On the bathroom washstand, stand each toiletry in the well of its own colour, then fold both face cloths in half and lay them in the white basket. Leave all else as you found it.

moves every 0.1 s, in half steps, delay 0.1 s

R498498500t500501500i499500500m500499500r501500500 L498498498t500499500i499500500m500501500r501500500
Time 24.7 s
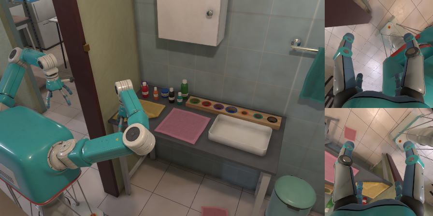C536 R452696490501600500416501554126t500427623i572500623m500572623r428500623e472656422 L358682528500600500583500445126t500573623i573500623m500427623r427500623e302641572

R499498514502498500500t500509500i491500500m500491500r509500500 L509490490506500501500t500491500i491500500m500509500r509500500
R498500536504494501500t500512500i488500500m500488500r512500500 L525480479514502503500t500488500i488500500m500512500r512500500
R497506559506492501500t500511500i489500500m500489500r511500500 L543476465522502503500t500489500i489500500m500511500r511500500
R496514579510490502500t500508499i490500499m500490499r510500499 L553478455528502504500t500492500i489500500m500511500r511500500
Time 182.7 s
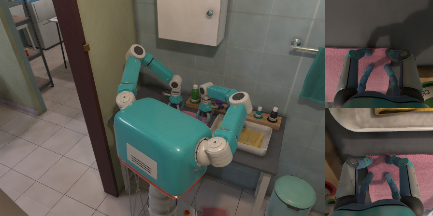C536 R556747565500600500404500473042t500472623i528500623m500528623r472500623e586677501 L513749587500600501473500596042t500528623i528500623m500472623r473500623e455652595

R498504498t500504500i496500500m500496500r504500500 Lt500495499i496500500m500503500r504500500
Rr505500500 Lt500494500i495500500m500504500r505500500
Rt500505500i495500500m500495500 Lm500505500
Rt500505500i495500500m500495500r506500500 Lt500495500i494500500m500505500r506500500
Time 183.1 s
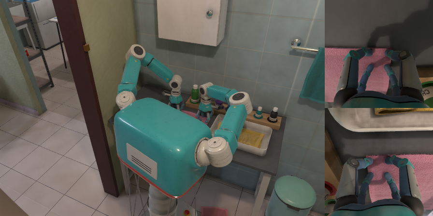C536 R556747565500600501404500473040t500474623i527500623m500527623r473500623e586677501 L513749587500600501473500596039t500525623i527500623m500473623r473500623e455652595

Rt500505500i495500500m500494500r501500500 Lt500494500m500505500
Rt500505500i494500500m500494500 Lt500494500i493500500m500506500r507500500
R500504498t500506499i494500499m500494499r501500499 Lt500494500i498500499m500506500r503500499
Rt500506499i493500499m500493499 Lt500494500m500507499
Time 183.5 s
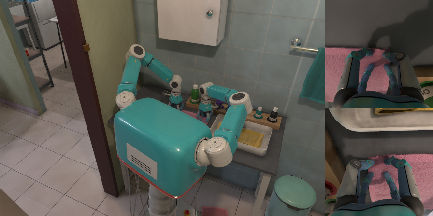C536 R556747565500600501404500473032t500479624i524500624m500524624r473500624e586677501 L513749587501600500473500596030t500519624i526500624m500475624r475500624e455652595

Rt500506500i493500499m500492499 Lt500494500m500508499
Rt500505500i493500499 L498502500t500494499m500504498
Rt500505500i493500499m500498499r501500500 L498502502t500493499
Rt500506500i493500500 Lt500494500m500503499
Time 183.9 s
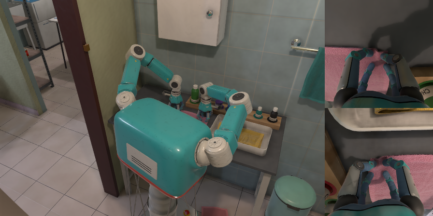C536 R555747565500600500404500473024t500485624i519500624m500522625r473500623e586678501 L513748586501600500473500596023t500513624i525500623m500477625r476500624e455652595

Rt500506500 Lt500494500
Rt500506499i493500499 L498504502t500494500m500502500
Rt500507499i497500498 Lt500493499m500502499
Rt500507499 Lt500493496i492500497m500510496r508500497
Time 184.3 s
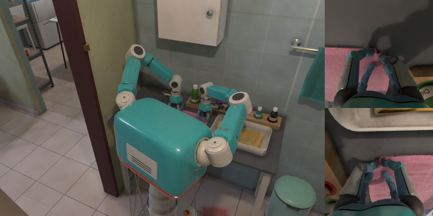C536 R556747564500600500404500473019t500489624i516500625m500522624r473500623e586677501 L513749587501600500473500596018t500508625i525500623m500477624r476500623e455652595

R500504500 L498504500t500484490i480500491m500523489r521500491
Lt500478484i470500484m500533481r530500483
Rt500510494i485500493m500486494r514500495 Lt500481485i473500484m500528482r527500483
Rt500517488i474500484m500475486r526500488 Li478500487m500523485
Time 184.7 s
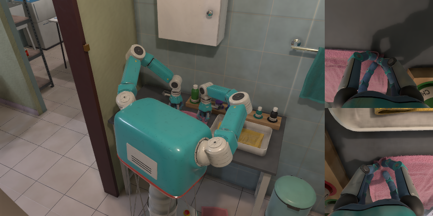C536 R556747565500600500404500473014t500494624i517500624m500521624r473500623e586677501 L513749587501600500473500596000t500501621i515500619m500488620r485500620e455652595

Rt500522483i467500477m500469480r532500482 L496502499t500483487r523500485
Rm500476484r523500486
Rm500479486r512500493
R498504500 L497504497
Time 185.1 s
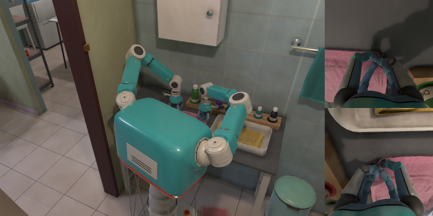C536 R556747565500600500404500473001t500496622i514500622m500511619r492500616e586678501 L513749587501600500473500596000t500500621i514500619m500488620r487500620e455652595

hold
hold
Rm500479485
hold
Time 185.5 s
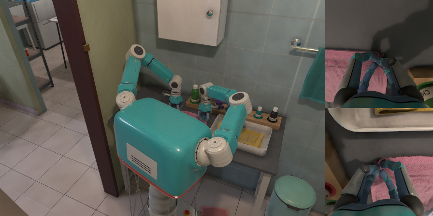C536 R556748565500600500404500473001t500496622i514500622m500511619r492500616e586678501 L513749587501600501473500596000t500501621i514500619m500488620r487500620e455652595

hold
R499488496 L499488496
R499472494500500502500 L500472492502500500500
R500458492 L501458488504500501500m500523484
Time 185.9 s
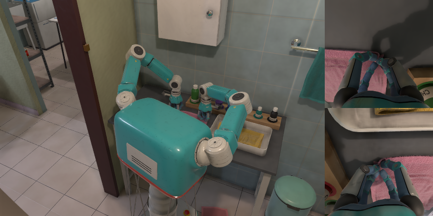C536 R556747564500600500404500473001t500496622i514500622m500510619r492500616e586677501 L513748587500600500473500596000t500500621i514500619m500488620r487500620e455652595

R501450488502500502500 L501450486504500501500i479500486
R501436486501500504500 L502436484506500501500
R501422486501500504500e512456482 L504420481506500499500
R502410482501500504500e513452478 L503410478506500499500
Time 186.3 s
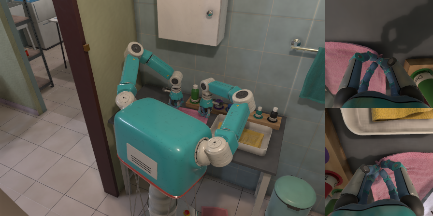C536 R556735562497600500404498473001t500496622i514500623m500510619r492500616e590669497 L514736584500600504473496596000t500501621i513500619m500489620r487500620e451644591

R503406480501500506500e514452476 L501406476508498500500
R504406481 L503406476508498502500
R504406481501500504500 L503406476508500502500
R503406480501498506500 L503406478508500502500
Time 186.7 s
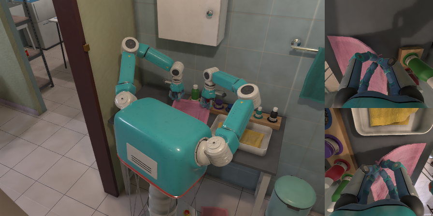C536 R557717558494600501404495473001t500496622i514500622m500510619r492500616e592661493 L514719580500600510472491596000t500501621i513500619m500489620r487500620e448637586

R503404480e501458478 L503406478508500500500e489464467
R509406479499500504500e499458475 L510408476506500499500e494464464
R516412477499500504500e504464474 L516412473507500497500
R532424475e513472470 L529424472507500497500
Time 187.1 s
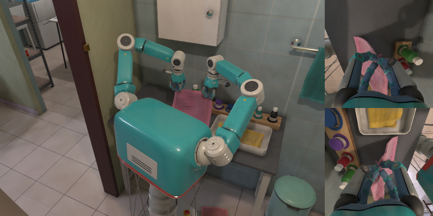C536 R558698554491600501404492472001t500496622i514500622m500510619r492500616e593652488 L516699575500599515472485595000t500501621i513500619m500489620r487500620e446629579

R544438471500500502500e518478467 L542436471505500495500
R554448469e522484466 L552448469504500493500
R562456469500498500500e526488465 L561456467502500490500
R575470466498498498500e531494462 L574470466501500488500
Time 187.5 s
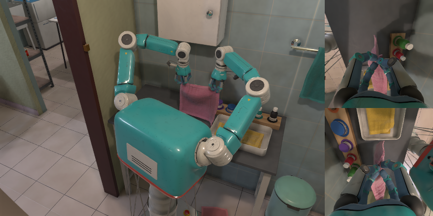C536 R566684548489599501405490472001t500496622i514500622m500510619r492500616e596647481 L524685569503598519471483594000t500501621i513500619m500489620r487500620e451624573

R587486462499498496500e536502459 L586484464499500485500
R592494464499500496500e536506459 L592494466499500485500
R592496464499500496500e534508461 L594496464499500485500
R592496464497500493500e529508462 L592496464500500484500
